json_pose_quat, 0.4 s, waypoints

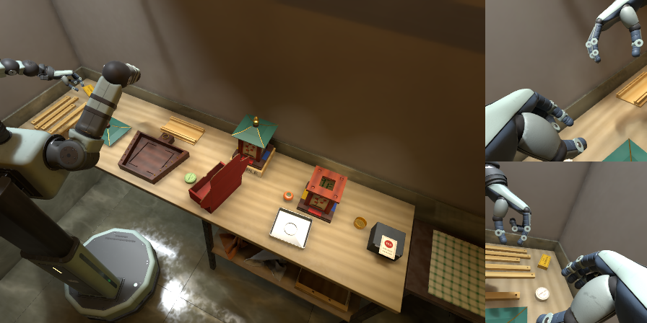R 587 -71 316, -10 49 -86, 85 49 17, 56, tips 12 5 104, 17 74 106, 3 73 105, -11 74 102. L 587 93 288, -10 -49 -87, -85 49 -18, 11, tips 12 -23 104, 13 -56 105, 6 -36 62, -8 -34 55. Base. Camera -472 -793 1204, 61 4 -79, 11 -99 3
{"right": {"position": [0.587, -0.071, 0.316], "rotation": [0.170, -0.465, -0.846, -0.197], "gripper": 0.056, "thumb": [0.012, 0.005, 0.104], "index": [0.017, 0.074, 0.106], "middle": [0.003, 0.073, 0.105], "ring": [-0.011, 0.074, 0.102]}, "left": {"position": [0.587, 0.093, 0.288], "rotation": [0.166, 0.466, -0.846, 0.198], "gripper": 0.011, "thumb": [0.012, -0.023, 0.104], "index": [0.013, -0.056, 0.105], "middle": [0.006, -0.036, 0.062], "ring": [-0.008, -0.034, 0.055]}, "base": [0.000, 0.000, 0.000]}

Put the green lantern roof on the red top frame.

{"right": {"position": [0.587, -0.073, 0.315], "rotation": [0.170, -0.465, -0.846, -0.198], "thumb": [0.012, 0.004, 0.104], "ring": [-0.010, 0.074, 0.102]}, "left": {"position": [0.587, 0.091, 0.288], "rotation": [0.166, 0.466, -0.846, 0.197], "thumb": [0.013, -0.023, 0.104], "index": [0.012, -0.056, 0.105]}, "base": [0.000, -0.001, -0.001]}
